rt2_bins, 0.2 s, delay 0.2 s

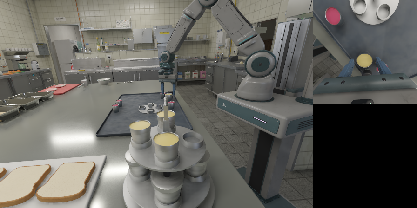R 361 -353 910, 0 0 -100, 71 -70 0, 64. Camera 728 522 1170, -29 -90 -33, -95 32 -5

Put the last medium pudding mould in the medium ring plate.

0 128 128 127 128 128 128 106
